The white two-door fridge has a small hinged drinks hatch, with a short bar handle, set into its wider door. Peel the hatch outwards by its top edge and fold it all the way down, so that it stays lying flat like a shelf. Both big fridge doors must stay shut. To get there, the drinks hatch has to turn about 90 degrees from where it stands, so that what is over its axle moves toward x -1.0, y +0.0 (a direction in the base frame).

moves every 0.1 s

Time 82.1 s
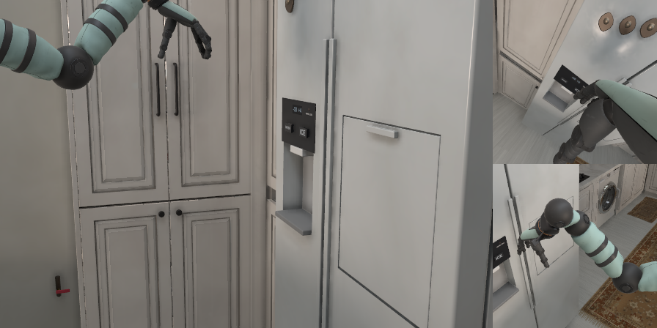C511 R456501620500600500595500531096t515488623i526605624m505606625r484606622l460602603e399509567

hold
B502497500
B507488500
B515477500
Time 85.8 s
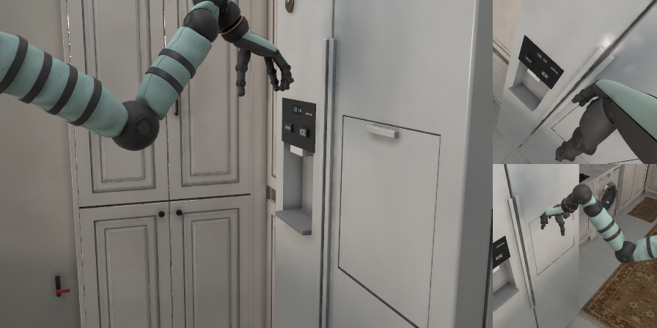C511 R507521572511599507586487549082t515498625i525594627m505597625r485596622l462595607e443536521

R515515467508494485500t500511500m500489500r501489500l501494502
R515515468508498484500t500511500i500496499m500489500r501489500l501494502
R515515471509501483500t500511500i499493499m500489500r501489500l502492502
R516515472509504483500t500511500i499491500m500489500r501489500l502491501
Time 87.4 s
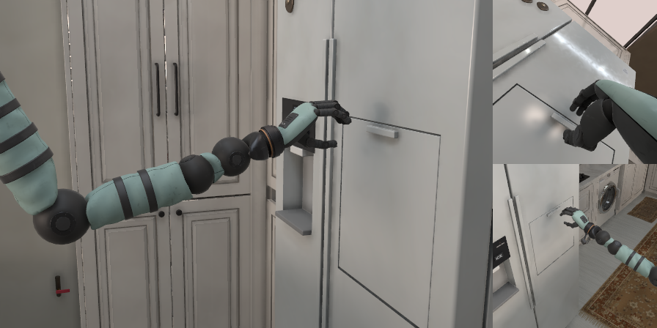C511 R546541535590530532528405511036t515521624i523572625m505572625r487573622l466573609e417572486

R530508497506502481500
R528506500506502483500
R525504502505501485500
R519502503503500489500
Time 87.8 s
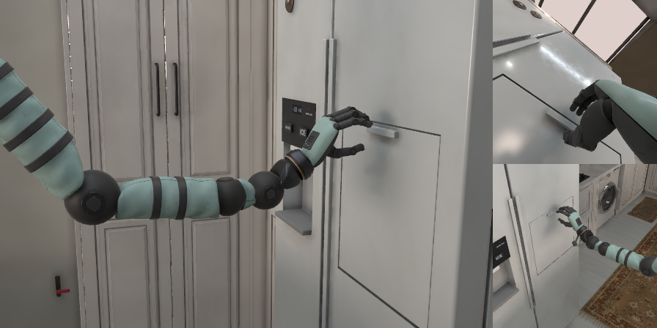C511 R558543536595505532504400502036t515521624i523572625m505572625r487573622l466573609e430564490

R512501503502500493500
R505502502
hold
R500500500500500500500
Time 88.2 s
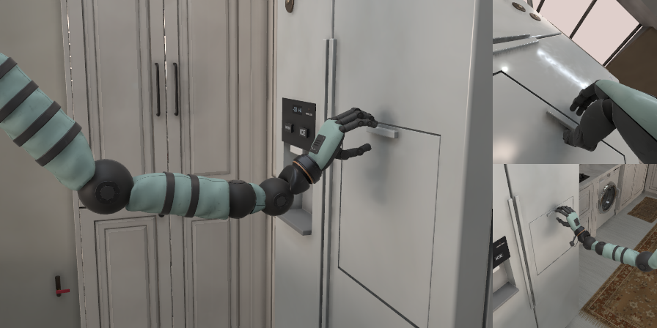C511 R560543537595500532500400500036t515521624i523572625m505572625r487573622l466573609e436560491

R500500500
hold
R501500500t500501500i500498500m500499500r500498500l500498500
R507497502t500504500i500495500m500495500r500495500l501495500
R513495504r500495500
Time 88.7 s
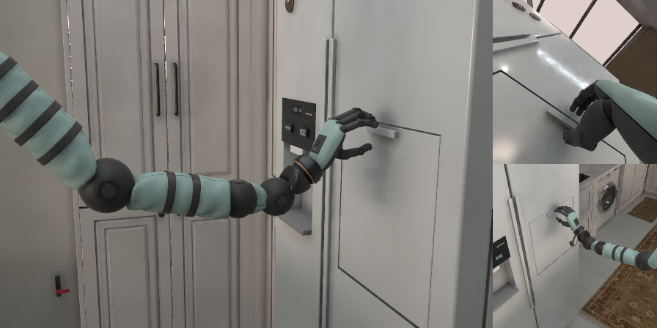C511 R561542537595500532500400500033t515522624i523570625m505571625r487571622l467571609e437559492

R514495505t500504500i500495500m500495500r500495500l501495500
R510498504t500503500i500495500m500495500r500495500l501495500
R506500502t500503500i500495500m500495500r500495500l501495500
R504500501t500503500i500495500m500495500r500495500l501495500
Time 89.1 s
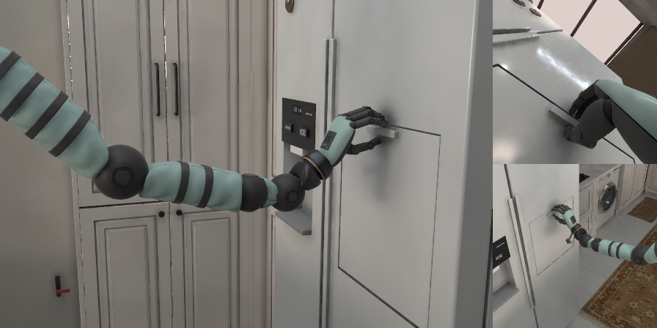C511 R566541539595500532500400500022t515526624i522564625m505564625r488565622l468565609e442553494

R503501501t500503500i500495500m500495500r500495500l501496500
Rt500503500i500495500m500495500r500495500l501495500
Rt500503501i500499500m500500501r500494500l501495500
Rt500505500m500501500r500500499l501495500
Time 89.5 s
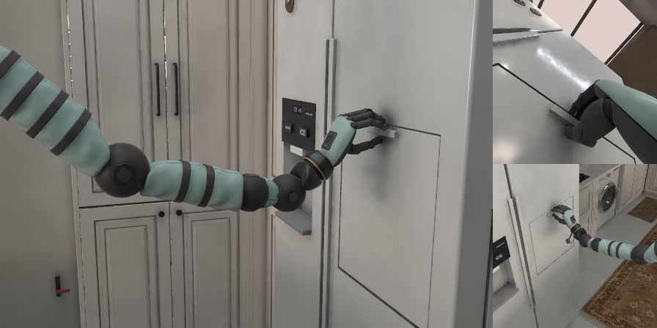C511 R566541539595500532500400500017t515528624i522561626m505560626r488560622l469559609e443553494

Rt500506500l501495500
Rt500507499r500500499l501495500
Rt500507500l501496500
Rt500507500r500499500
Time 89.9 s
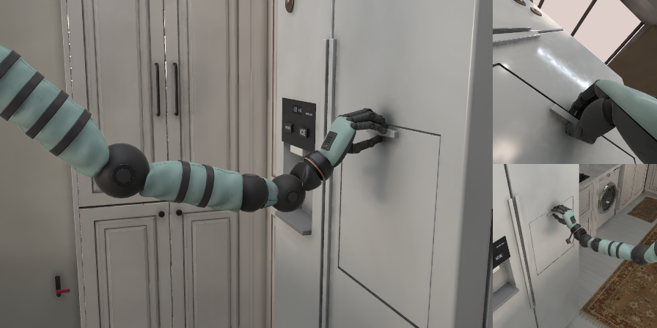C511 R566542539595500532500400500015t514532625i522562626m505562626r488562622l471553609e443553494

Rt500506500
Rt501508499
Rt501509499
R502498500t501511497i499494498m500497499r500498499l499504500
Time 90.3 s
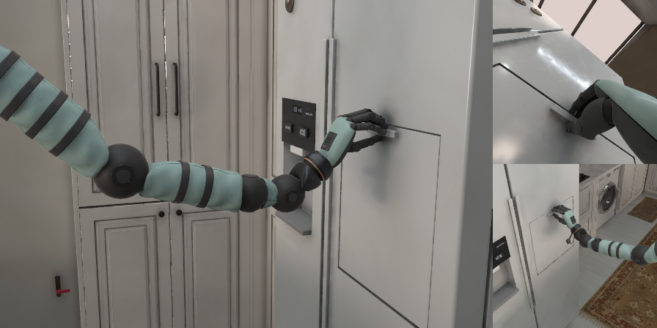C511 R566542539595501532501400500012t515535626i522563626m505563626r488562622l471552609e443553494

R500498500t503526489i499485495m500492497r500495498
R498498499t506540478i498477491m500488495r501493497
R495499498501500498500t507544474i498475489m500487494
R491500497501500496500t507544474m500487494
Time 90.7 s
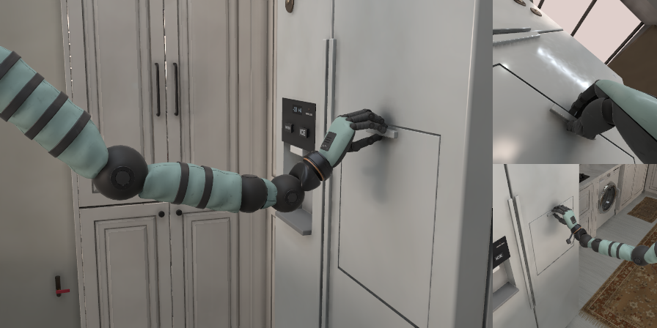C511 R566542539595500532500400500008t514537625i522561626m505561625r488561622l470556609e442554493

R486500495502500495500l500499500
R478501493502500494500
R474502492502500492500
R471504491503500490500
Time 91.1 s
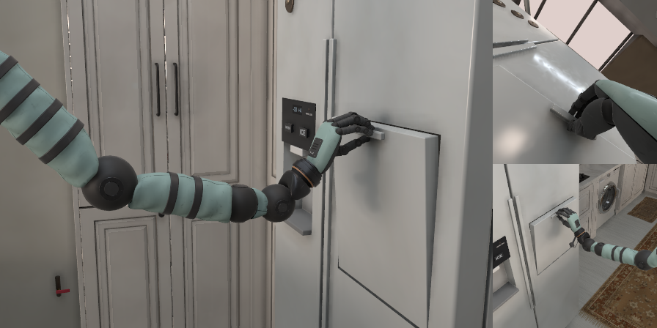C511 R557543536594491532491400498008t514537625i522561626m505561625r488561621l470555609e437559491

R468506490504500489500t506535483i498481493m500490496r500496499
R466508489504500489500t502513496i499493498m500497499r500499500
R466510489503500488500t500500499i500501500m500501500r500501500
R467512490503500489500t500500499l500501500
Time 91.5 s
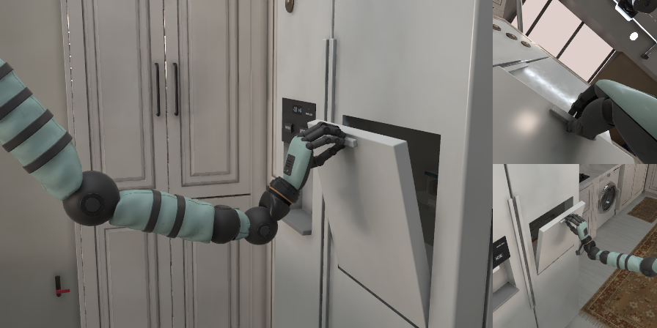C511 R543546531591474531475404492011t514535625i522561626m505561625r488561622l470555609e429565489

R468514490503500491500t500501500i500502500m500502500r500502500l500502500
R468515490502500494500t500501500i500502500
R469514490501500496500t500500499i500503500m500504500r500503500l499504500
R471514491500500499500t500495499i501506500m500506500r499506500l499506500
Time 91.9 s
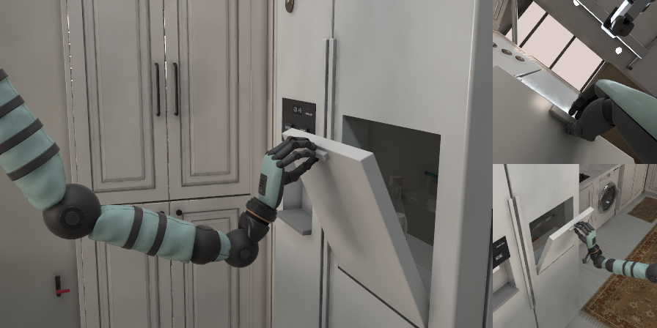C511 R528552526588464530466407489016t514532626i522563626m505563625r488564622l470558609e420571486

R472514491500500502500t500490498i501508500m500511500r499509500l498511500
R471514491499500504500t501487498i501511500m500512500r499511500l498510500
R471514492498500506500t501484498i501511500m500511500r499512500l497513500
R472514491498500507500t501483498i501511500m500510500r499512500l497513500
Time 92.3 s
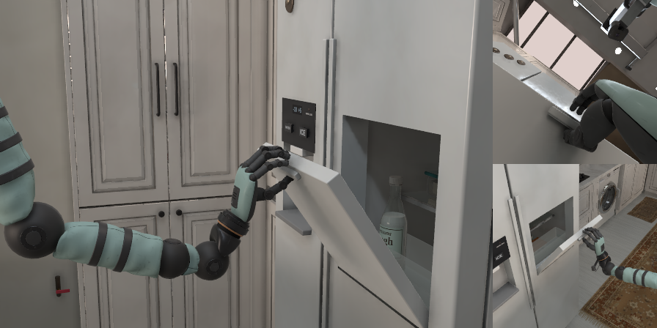C511 R516558522590470530471405491041t515519623i523575626m505576625r487576622l467570609e404578481

R472515492498500507500t501483499i501511500m500510500r499511500l497512500
R474517492498500508500t501483499i501511500m500511500r499511500l498509500
R476520493497500509500t501484499i501511500m500511500r499511500l498510500
R479524494497500509500t501485499i501511500m500511500r499511500l498510499
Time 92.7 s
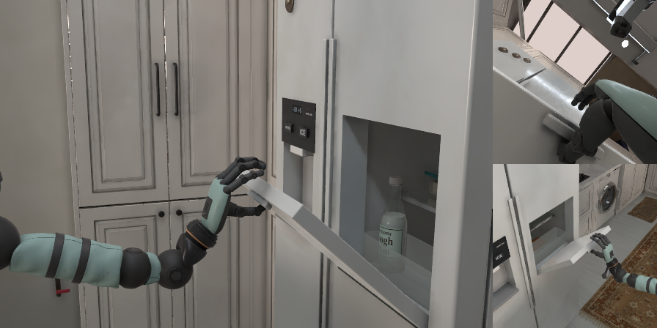C511 R504566518593483531484401495076t516498622i524588626m505589625r485590622l464585610e387582475

R481528494497500509500t501489500i501511500m500511500r499511500l498510497
R482532495497500509500t500489499i501510500m500511500r499509500l498509496
R484536495497500509500t500494500r499507500
R486539496498500510500t500499501m500503500r500503500
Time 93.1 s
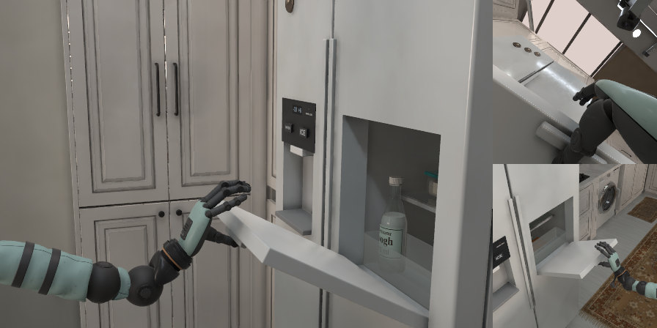C511 R496581515595498532498400500096t516481620i526602626m505602625r484602622l462594607e376582472

R486542496497500510500t500506503i500499500l499505498
R487543496497500510500t500510504m500498500r500498500
R490543496497500510500t500512504
R492542498497500510500t500512504r500498500
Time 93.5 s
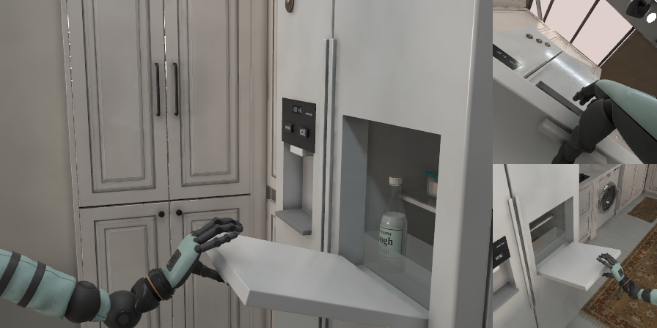C511 R490601513594514531513401504096t516486622i525601626m505602625r484602622l461598605e372582470

R494541498497500509500t500511503
R496538499498500508500t499509502
R499534500498500507500t499508502
R500528500498500506500t499506501
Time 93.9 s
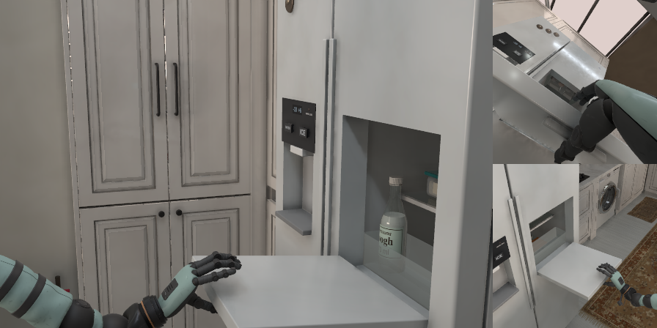C511 R488618513592525531524403508092t515494625i525601626m505601625r484601622l461598605e375582471

R501523500498500506500
R501518500498500505500t500504501
R501514500499500503500
R502511501499500503500
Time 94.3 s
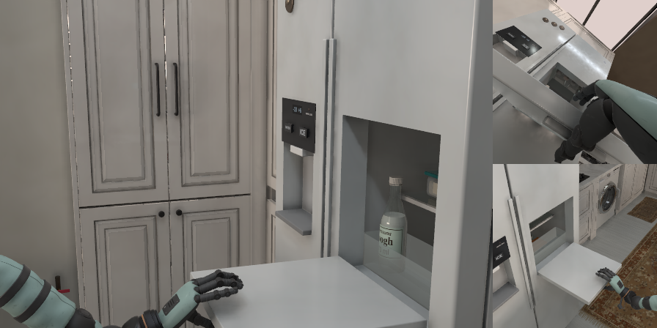C511 R488627513590531530530405510092t515494625i525601626m505601625r484601622l461598605e378582472

R502509501t499503501
R501509500
R501508500500500501500t500500499
Rt500497499
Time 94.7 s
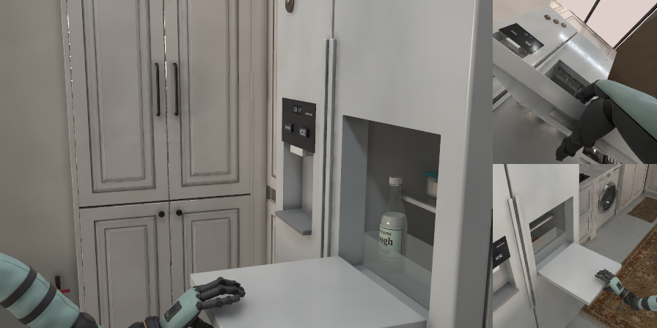C511 R489631513589533530532406511089t515497625i525601626m505601625r484601622l461598605e381582473

R500501500500500501500
Rt500496499
R499501500
hold
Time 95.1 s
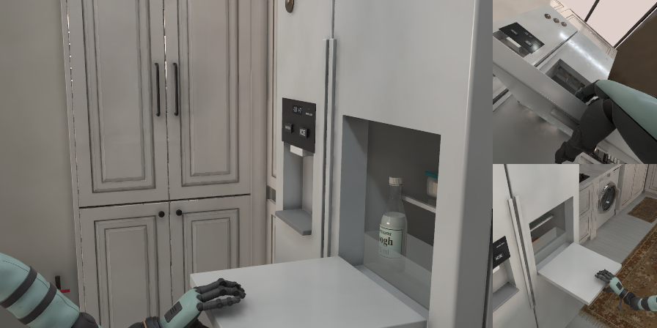C511 R489632513589534530532406511093t515493624i525601626m505601625r484601622l461598605e381582473

R500500500
R499500499
R489500497
R477500493
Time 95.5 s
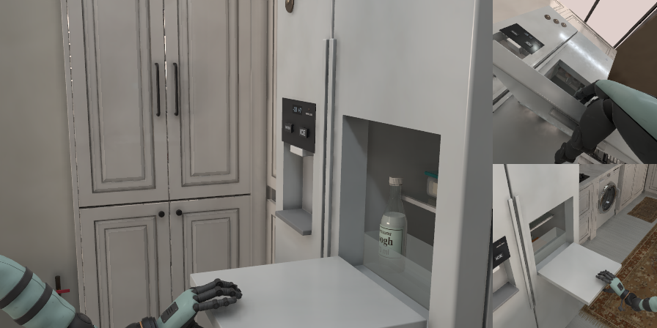C511 R486631512589534530533406511093t515492624i525601626m505601625r484601622l461598605e379582473

R465499489499500502500
R459495487499500504500
R457487488498500506500
R462478489498500507500
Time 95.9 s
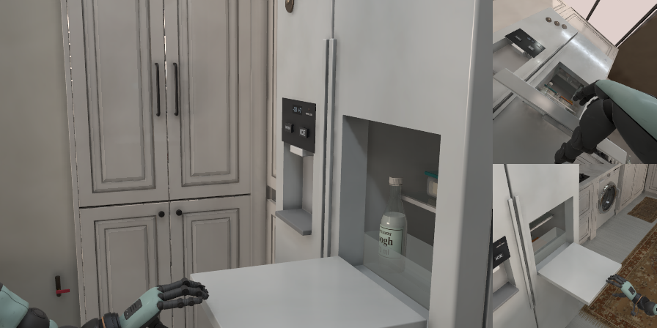C511 R468628506586542529539409513093t515492624i525601626m505601625r484601622l461598605e358580466

R473471491498500507500
R483470494498500506500
R493480498499500503500
hold
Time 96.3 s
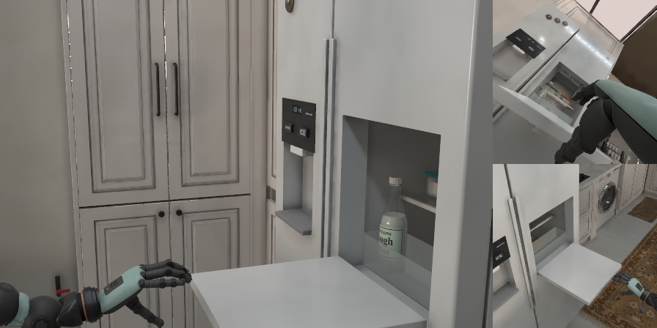C511 R461619504583549527546413516093t515492624i525601626m505601625r484601622l461598605e342574461

hold
hold
hold
hold
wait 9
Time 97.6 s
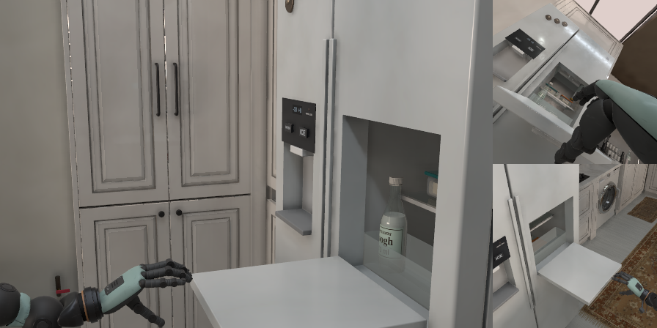C511 R462618504583548528546412515093t515492624i525601626m505601625r484601622l461598605e342574461

hold
hold
hold
hold
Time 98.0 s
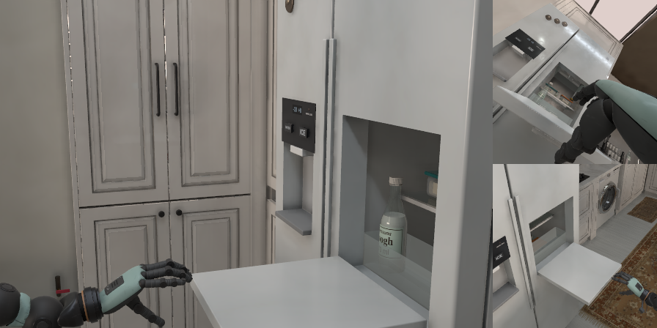C511 R462618504583548528546412515093t515492624i525601626m505601625r484601622l461598605e342574461

done
